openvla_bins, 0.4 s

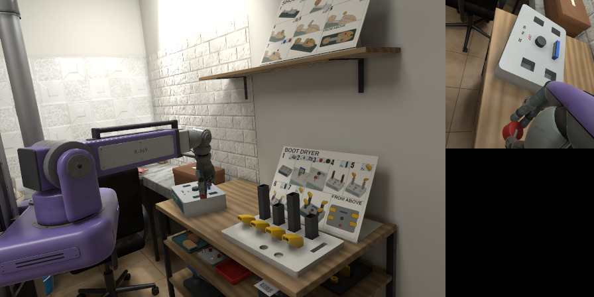R -79 178 1178, 10 97 -23, -1 23 97, 20, tips 15 29 121, 24 63 123, 6 64 123, -8 28 65, -17 31 57. Camera 529, -9 -98 -19

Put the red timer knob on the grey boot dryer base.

112 129 153 137 73 122 13 128 128 128 128 128 128 128 128 128 128 128 128 128 128 128
